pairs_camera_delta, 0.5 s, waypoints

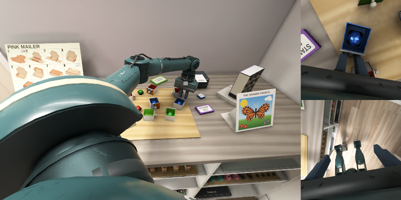R 370 96 124, 0 76 65, 55 54 -64, 110. L 180 -3 735, -7 83 55, -83 -35 42, 18. Base. Head 57 40. Camera 505, 0 -76 -65

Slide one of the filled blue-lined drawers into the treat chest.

R: position x=+0 y=+0 z=+0 | L: position x=-1 y=+0 z=+0 grip=-18 | base forward=+0 left=+0 turn_left=+0.0 | head pan=-0.1 tilt=+0.0
